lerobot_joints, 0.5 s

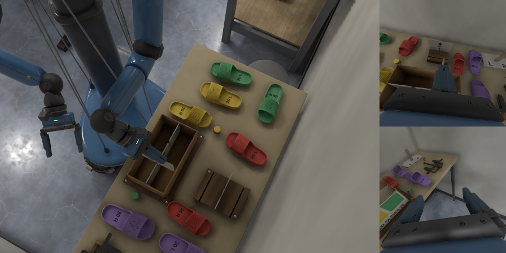R joints -43 -48 129 -63 -57 -97, 316 -224 145, 85 -22 -47, -26 -97 0, 94. L joints -46 5 105 124 97 70, 488 58 201, 64 52 -57, 62 -78 0, 2. Torso joints 745. Base. Camera 779 24 1367, -29 13 -95, 41 91 0
{"right_j1.pos": -42.6, "right_j2.pos": -48.2, "right_j3.pos": 128.7, "right_j4.pos": -62.6, "right_j5.pos": -56.8, "right_j6.pos": -97.0, "right_grip.pos": 100, "left_j1.pos": -45.9, "left_j2.pos": 5.2, "left_j3.pos": 105.4, "left_j4.pos": 124.3, "left_j5.pos": 97.4, "left_j6.pos": 69.8, "left_grip.pos": 2, "t1.pos": 744.6, "forward.pos": 0.0, "left.pos": 0.0, "turn_left.pos": 0.0}

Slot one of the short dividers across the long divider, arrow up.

{"right_j1.pos": -42.5, "right_j2.pos": -48.2, "right_j3.pos": 128.7, "right_j4.pos": -62.6, "right_j5.pos": -56.8, "right_j6.pos": -97.0, "right_grip.pos": 100, "left_j1.pos": -45.9, "left_j2.pos": 3.9, "left_j3.pos": 96.8, "left_j4.pos": 125.0, "left_j5.pos": 91.7, "left_j6.pos": 77.9, "left_grip.pos": 0, "t1.pos": 744.6, "forward.pos": -0.3, "left.pos": -0.1, "turn_left.pos": 0.0}
